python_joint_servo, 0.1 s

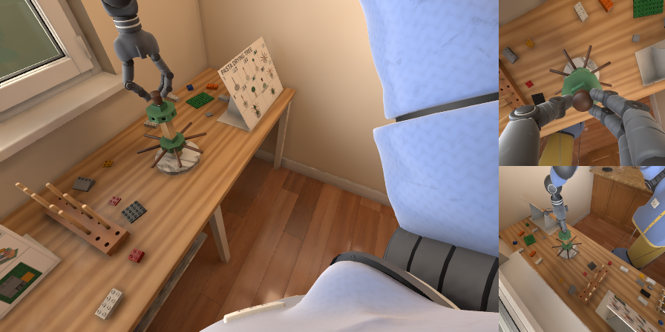R joints 132 7 -137 91 -51 41 -111, 823 -11 312, -1 -2 -100, 20 -98 1, 25, tips 0 -25 176, 15 22 178, -15 22 177. Torso joints 587. Base. Camera 127 -34 689, 59 -26 -76, -40 -91 0
arm.servo_j([2.304, 0.129, -2.383, 1.595, -0.882, 0.714, -1.935])
arm.gripper.move(0.025)
arm.move_thumb(0.000, -0.025, 0.176)
arm.move_index(0.015, 0.022, 0.178)
arm.move_middle(-0.015, 0.022, 0.177)
torso.move(0.587)
base.move(0.000, 0.000, 0.000)

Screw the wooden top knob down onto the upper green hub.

arm.servo_j([2.260, 0.163, -2.306, 1.578, -0.986, 0.678, -1.523])
arm.gripper.move(0.010)
arm.move_thumb(0.000, -0.013, 0.171)
arm.move_index(0.015, 0.013, 0.175)
arm.move_middle(-0.015, 0.015, 0.175)
